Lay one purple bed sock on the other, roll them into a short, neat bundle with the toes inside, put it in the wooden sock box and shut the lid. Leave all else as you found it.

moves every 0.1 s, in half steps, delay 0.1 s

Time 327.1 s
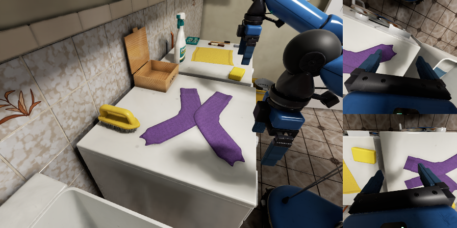C541 R573574427500600500484500401094e641540394 L556587323500600500485500401094e627541288

hold
B502500500
B506499499
B512497497
B518496495
B523495495
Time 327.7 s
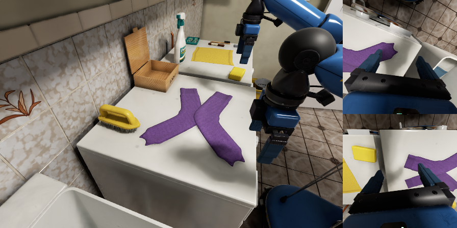C541 R571573428500600500484500401094e639540395 L553586325500600500484500401094e624541289

R495504503 B526494494
B529493494
B530494493
L502498499 B530494493
B528494493
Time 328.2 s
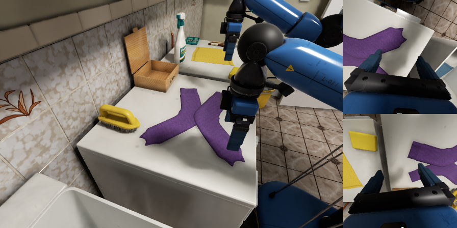C541 R558574438500600500481500402094e627540402 L538587335500600500482500402094e609541296

B526494494
B522495495
B518496496
B513497497
B507499498
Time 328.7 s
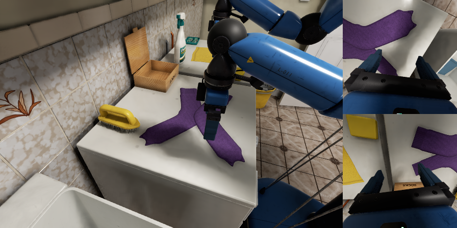C541 R548574445500600500479500402094e616540409 L526587343500600500480500402094e596541303

hold
hold
hold
hold
hold
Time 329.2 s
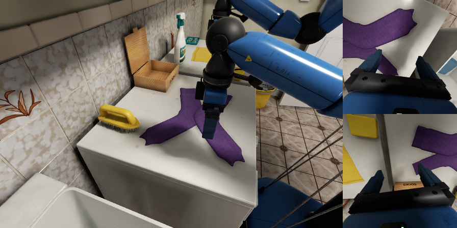C541 R548573445500600500479500402094e614540409 L526587343500600500479500402094e594541304

hold
R479496491506496515460 L464486505507516510460
R459488479510490527460 L430470510515532519460
R449482464502486517460 L403456513521546527460
R441480457494484506500 L382448517526556536463
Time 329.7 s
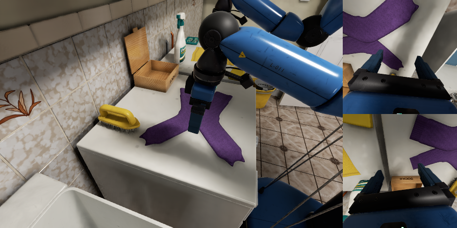C541 R542572443489599503484501401089e616542407 L515583345491599508463504407080e591540304

R433480454494482506468 L373444520529560537500
R434482458497484511500 L375446521528558535500
R444484464499486512500 L394450518524548532500
R461486473500488509500 L422460512519536526500
R481490485498494505500 L460476506510520515500
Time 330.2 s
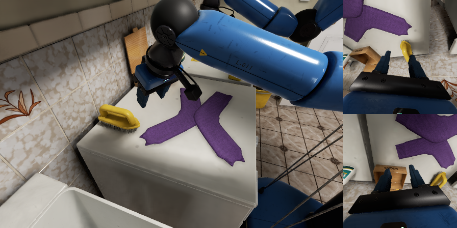C541 R525568431481598498499498400050e607537406 L483569350473587541421504439050e576530301

R495496496
L503498501501502502500
hold
hold
hold
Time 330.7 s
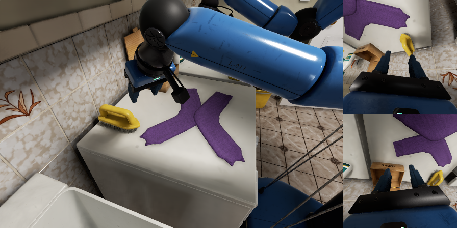C541 R523567430480598497501497400050e606536406 L480567350472585545417502445050e572528300

hold
R502498499
hold
hold
hold
L501498502
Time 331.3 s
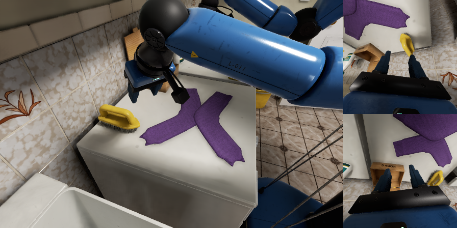C541 R523567430480598497501497400050e606536406 L480567350472585545417503444050e572528300

R502500499
hold
L502500499
hold
hold
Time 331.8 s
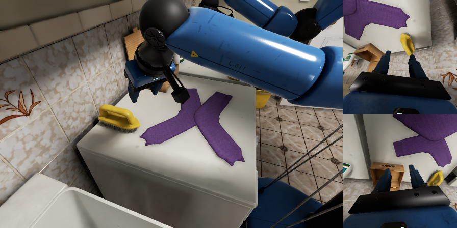C541 R524567430480598497501497400050e606537405 L480567350472585545417503444050e572528301

R500502500 L500502500
R500512500e502514499 L500512500e498512501
R500526500e500530500 L500526500e498528501
R500538500e502540499 L500538500e500540500
R500546500e504542498 L500546500e500542500
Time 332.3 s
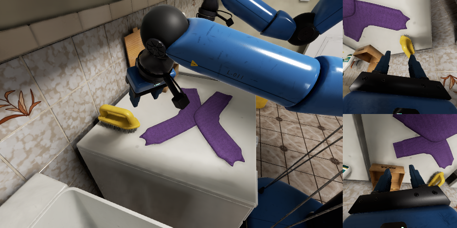C541 R524571430480598497501497400050e606540405 L480571350472585545417503444050e572531301

R500550500e504544498 L500550500e500540500
R500544500e502542499 L500544500e500540500
R500538500e502542499 L502538499e500540500
R500536500e502540499 L502538499e500540500
R500536500e502540499 L500538500e500538500
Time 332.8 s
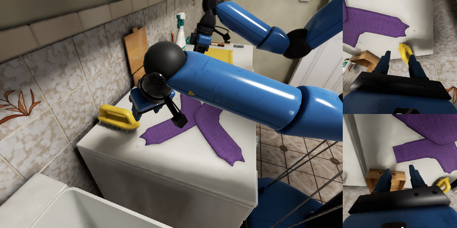C541 R524584430480598497501497400050e606551405 L480584350472585545417503444050e573542300

R500540500e502540499 L500538500e498538501
R500538500e502540499 L500538500e500538500
R502538499e502540499 L500538500e500538500
R502536499e502540499 L500536500e500538500
R500534500e500540500 L502534499e500538500
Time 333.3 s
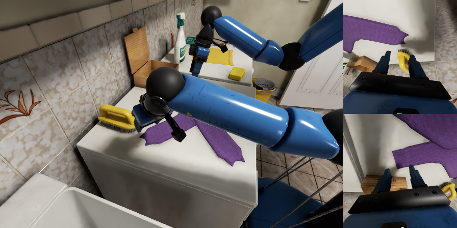C541 R524595430480598497501497400050e606562405 L480595350472585545417503444050e572553300

R500526500e498538501 L502526499e498538501
R501514502e498524501 L500514500e498524501
hold
hold
R502500499
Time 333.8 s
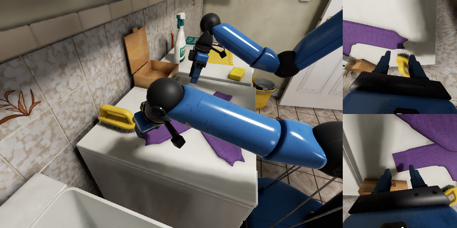C541 R523600430480598497501497400050e606570406 L480600350472585545417503444050e572561301

hold
hold
R495518498501500502500 L503518510
R487544498 L506546528
R485554497 L504556534
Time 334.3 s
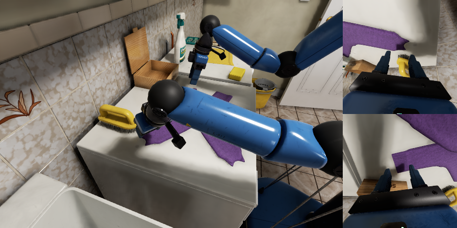C541 R523603430479598497501497400050e606570405 L481603352472585545417503444050e572561301

R486548499 L500548525
R487540500 L498536517
R488532499 L497526511
R492520498 L497514504
L500510500
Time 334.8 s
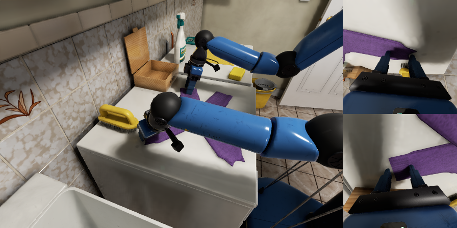C541 R519614430479598497501497400050e606570405 L480613358472585546417503444050e572559304

hold
R500508500
R500508500500500500460 L500510500499500498490
R501508493502500499460 L506508503497500499490
R500508482502500499460 L515508510497500499490
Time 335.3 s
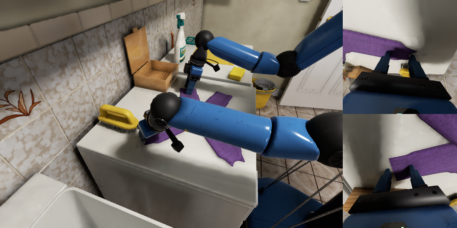C541 R519614429478598497501497400049e606569405 L480613358472584546417503444049e571559304

R500508475 L520508512498498501490
R501508472 L523508513500500500490
R501508481500500500490 L519508510499500498490
R501508493499500498490 L508508507499500498490
R501510502501500497495 L501508502499500498490
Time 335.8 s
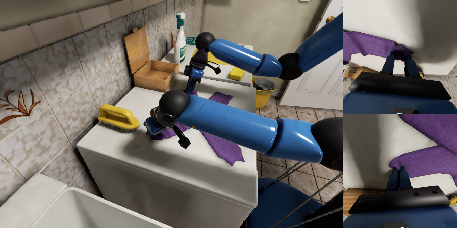C541 R519614424478598497501498400009e607571402 L485613361472585545417503444030e575562305

R501508502502500499495 L500508500499500498490
R502508499500500500493 L500508500500500500490
R502508499500500500490
R501508502499500498495
R500508500499500498494 L500508500497500499490
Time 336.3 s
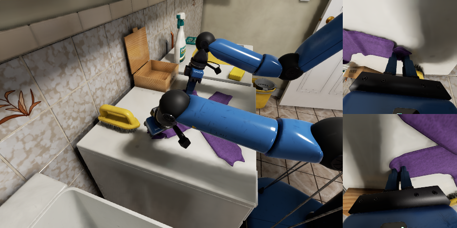C541 R519614424478598498501498400012e607571402 L485613361472584546417503444020e575562305

R500508500500500500494 L500508500497500499490
R500508500500500500494 L500508500500500500490
L500508500500500500491
L499510498499500498495
hold
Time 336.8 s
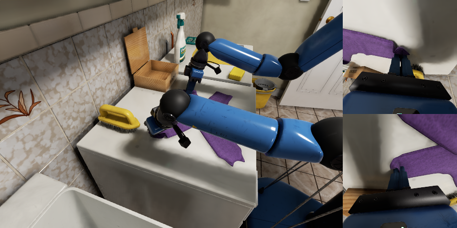C541 R519614423478598497501497400004e607571402 L485613361472584546417503444004e575562305

hold
R496488502488494499500 L498490501504504491500
R494462501476488502500 L497466504513510482500
R489434501463480506500 L495438507520516478500
R490416498453472509500 L500420504525520475500
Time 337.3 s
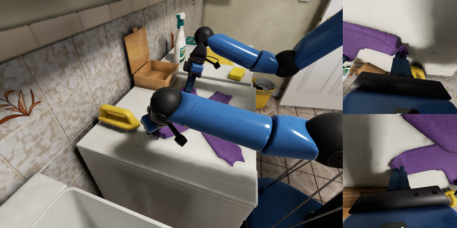C541 R518608423478596483507485401004e605569405 L484608362482583553415514449003e572559304

R494412497452464517500 L508412498531524477500
R497416495455458526500 L517416493533526485500
R500422496456454532500 L521424489535528493500
R500426496459452538500 L526428486535528497500
R501430493465454546500 L531430481533526507500
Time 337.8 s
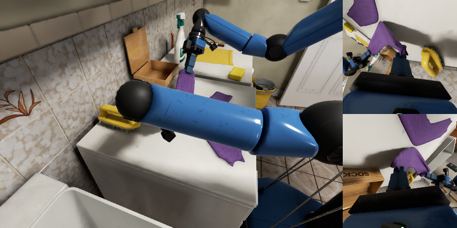C541 R516586423476573436550453427004e599559419 L488585361509564576410537479003e561549299

R502432492471456552500 L536434478534524518500
R502440492481458562500 L544442476532520530500
R502452490493464572500 L547454473530518543500
R502484487504468575500 L549484474524518553500
R503514489515472576500 L548516475517516561500
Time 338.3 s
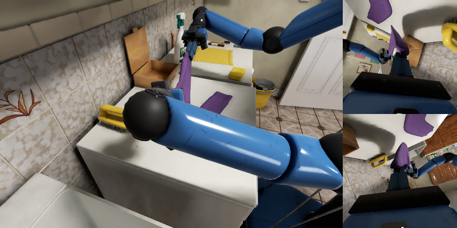C541 R516570420473545415592486463004e598555426 L499570354512544589401512507003e568559292

R514538492526478574500 L550540478509518563500
R528552494532480569500 L556552481503522562500
R548554492535482556500 L564552484498524556500
R564548493536484546500 L569546486494526548500
R571542494538486541500 L572542486491526543500
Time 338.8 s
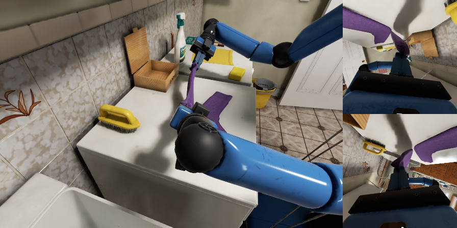C541 R525582418462547421585551489004e609567420 L515582349505544589414457526003e587574287

R571540494537486535500 L570542487491524539500
R569542493534484530500 L566544487491522534500
R562544492531484524500 L561544490489522531500
R555544493528484519500 L556544490488520524500
R554542494525484514500 L553546492489518517500
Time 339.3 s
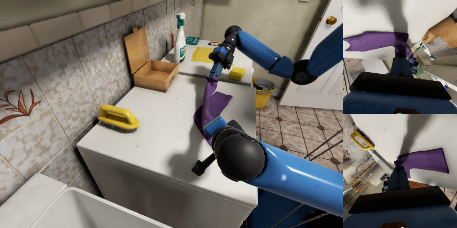C541 R543594416456559432565573521004e628579409 L533594345507555583441435548003e604581286

R551540493524486510500 L549546494490516515500
R546538493522486507500 L546544493490514515500
R537530496518488504500 L540536494490512512500
R528522497514492504500 L529528496491510509500
R515514499 L515516499
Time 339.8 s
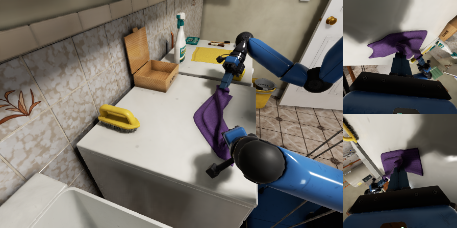C541 R556604415459569440555571544004e638583401 L546605344510564576458433561003e616584285

R504504500503498501500
L500500500
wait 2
R500500500500500500540 L500498500500500500537
R500500500500500500540
R500500500500500500540
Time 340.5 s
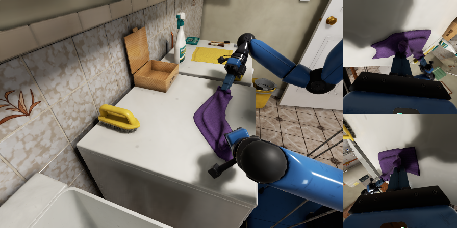C541 R557605415459570441554571546004e640584400 L547607344510565575459434563003e618584285

R500498500500500500540
R500498500500500500540
R500500500500500500534
R500500500
hold
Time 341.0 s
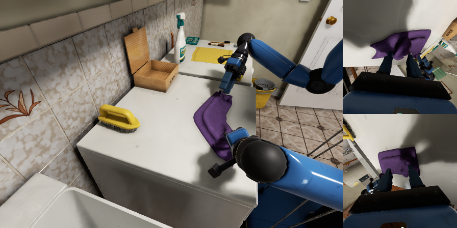C541 R557605415459570441554571546044e640584400 L547607344510565575459434563040e618584285

hold
hold
hold
R506496508 L503496489
R516490521 L509490475
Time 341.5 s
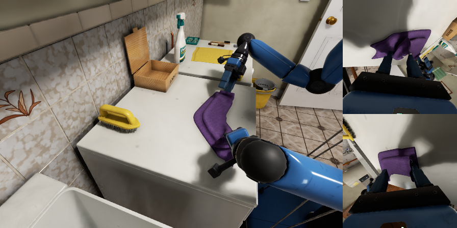C541 R557605415459570441554571546065e640584400 L547607344510565575459434563040e618584285

R522476529506510499500 L513480468493490504500
R522464529518526495500 L513470468483476511500
R513456516528540492500 L510466476474464514500
R504454498534550491500 L505466493468456517500
R495458469526558486500 L500464500466450518500
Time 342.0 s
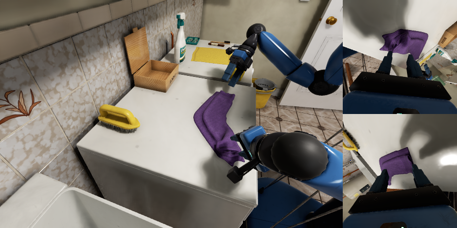C541 R561597421452577458564563543065e644584397 L549600336494574567453439563040e627585283

R485464438510564485500 L495464498469444519500
R478474408493566488500 L489462488482438517500
R475486389478564489500 L484462474498434513500
R474494380472560490500 L477464460516432509500
R474498380472558490500 L471472450538436507500
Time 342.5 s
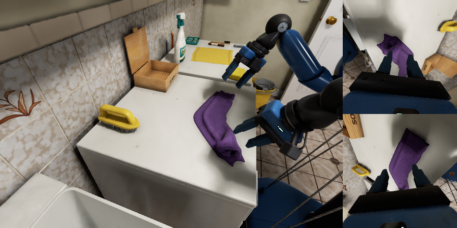C541 R557589402450586492587550500065e649585389 L548590334453581535431442542040e634585281

R475504382473558487500 L465478444551440507500
R477510385473558487500 L466478441554440507500
R477516390473554487500 L466478441554440507500
R479522393475552486500 L469478442554442507500
R480526395474552485500 L468478440553442506500
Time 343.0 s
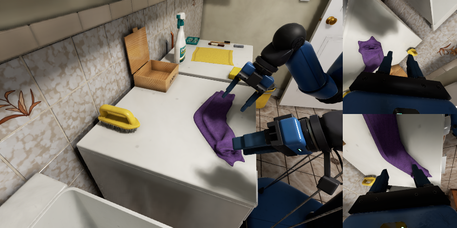C541 R551591369457590497575534443065e640584385 L539583318428562531430435469040e648584277

R479528398474550485500 L467478438553442506500
R479532402476548485500 L468478436554440507500
R483536409479544486500 L470480435554440507500
R487540434484532488500 L472480435553442506500
R493548465493518490500 L472480435553440506500
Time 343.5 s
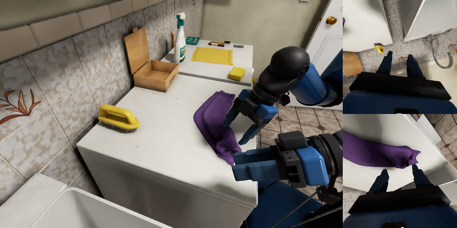C541 R546599341467594495542510410065e629581375 L530577301411545513470464412040e654583277

R498552488496508493500 L474484443547446507500
R502548499499502494500 L481486456538458507500
R501542502 L488490470524472503500
R501534502501498497500 L495496487512488501500
R501522502
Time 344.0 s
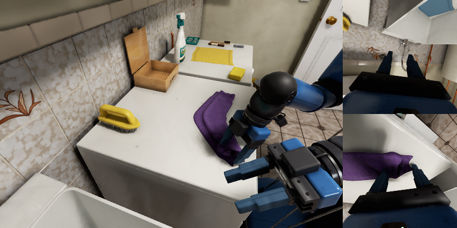C541 R545612337473596495534505406065e628581374 L524573287409539489513502401040e649584279

hold
hold
hold
hold
hold
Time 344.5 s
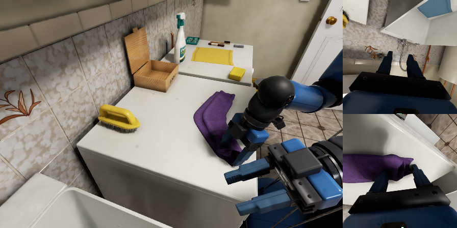C541 R545614337474596495535505406065e628581374 L524573286409539489514503401040e648584279

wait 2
R496510514500500500460
R490510528500500500460 L497502499
R488510538502500499460
R488510536501500497460
R493510524499500498460 L497500504
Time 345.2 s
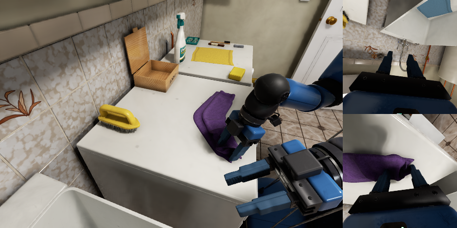C541 R543614341473596495535505407048e628581376 L524573286409539489514503401040e649584279

R498510510499500498490
R501510502499500498490
R502512499499500498495
R501512502500500500493
R502510504500500500490
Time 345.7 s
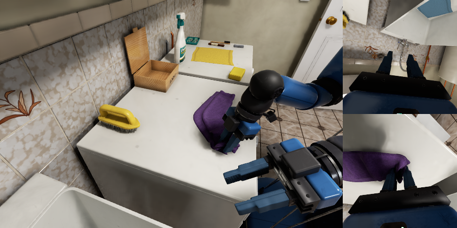C541 R542613344474596495535505406023e628581376 L524573286409539489514503401040e648584279

R502510504499500498490 L498500501
R501512502499500498493
R501512502501500497493
R501512502501500497493
hold
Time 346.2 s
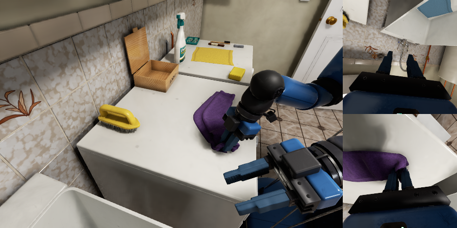C541 R542613344473596495535505406014e628581376 L524573286409539489514503401040e648584279

R503512501499500498495
hold
R501510502
R500500504491500496500
R499484507477500492500
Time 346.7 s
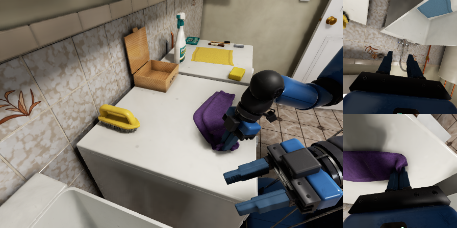C541 R542613344473596496535505406007e628581376 L524573286409539489514503401040e648584279

R493468517468500487500
R491456525463500486500
R488458533461500487500
R484468542461500487500
R483480548463500486500
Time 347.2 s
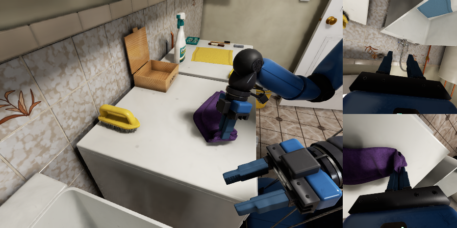C541 R540605349484593468534474409007e623580382 L524573286409539489514503401040e648584279

R482490551464500488500
R483504548463500486500
R484514542460500485500
R488520533461500487500
R492522523467500488500
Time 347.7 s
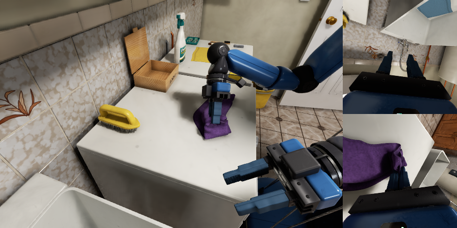C541 R535604362496577436528439426007e615577392 L524573286409539489514503401040e648584279

R497514511480500492500
R499504503
hold
R502500499500500500500
hold
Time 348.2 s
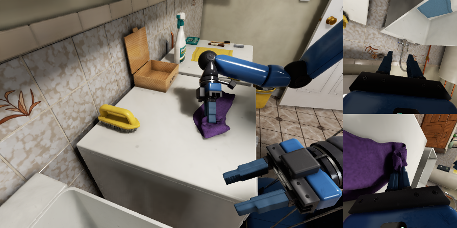C541 R534607366501565424524426437007e612575396 L524573286409539489514503401040e648584279

hold
R500500500500500500536
hold
hold
hold
hold
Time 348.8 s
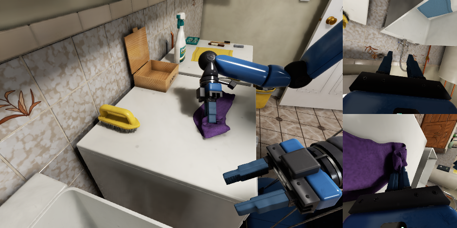C541 R534607366501565424524426437008e612575396 L524573286409539489514503401040e648584279

hold
hold
hold
hold
R497494511
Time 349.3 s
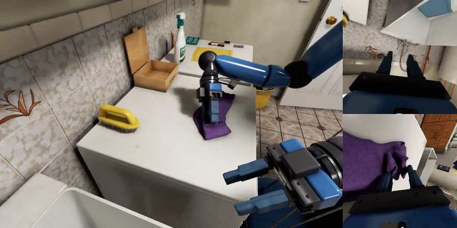C541 R534607366501565424524426437043e612575396 L524573286409539489514503401040e648584279

R492486523
R488474529514502509500
R488464529531504520500
R492462515545504528500
R497464499552504533500
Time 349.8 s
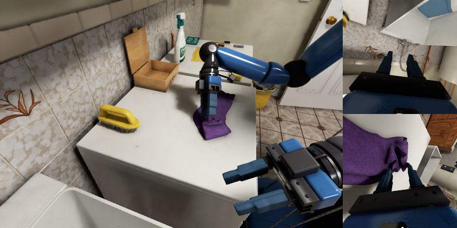C541 R532602371495573432528435429043e612575396 L524573286409539489514503401040e648584279

R504470486555502532500
R507478483559502530500
R513492477562502523500
R521506471563504516500
R527514465564504513500
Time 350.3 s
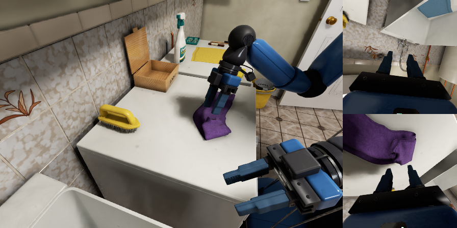C541 R533595368469593479537492408043e621579385 L524573286409539489514503401040e648584279

R529520462565504511500
R525534466560504511500
R520550474553502510500
R510552488539500509500
R498546505523500508500
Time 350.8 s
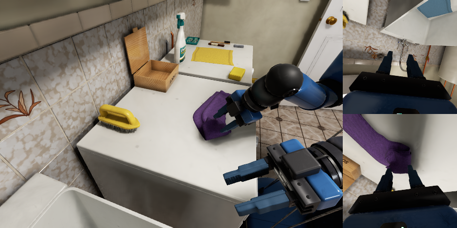C541 R540603359459585533532548418043e631581375 L524573286409539489514503401040e648584279

R494530519510500506500
R493512522
R495504516
R496504509500500500497
R496504505502500499496
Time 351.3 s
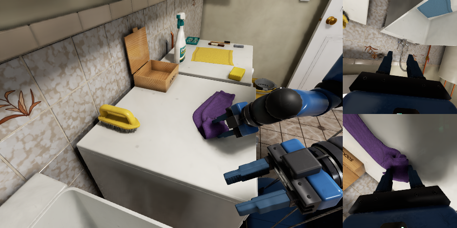C541 R540610361455579542530558424043e633582376 L524573286409539489514503401040e648584279

R497504504502500499509
hold
hold
hold
R498504501500500500490
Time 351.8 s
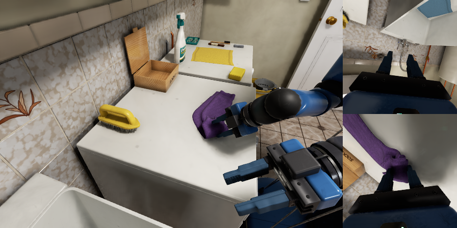C541 R539610362455579542530558424041e633582376 L524573286409539489514503401040e648584279

R498504501500502500490
R498504501500500500490
hold
hold
hold
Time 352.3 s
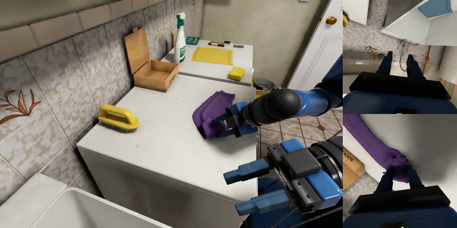C541 R539610362455579542530558425041e633582376 L524573286409539489514503401040e648584279

hold
hold
R498498501498500501490
R501498502498500501490
R503498501500500500490
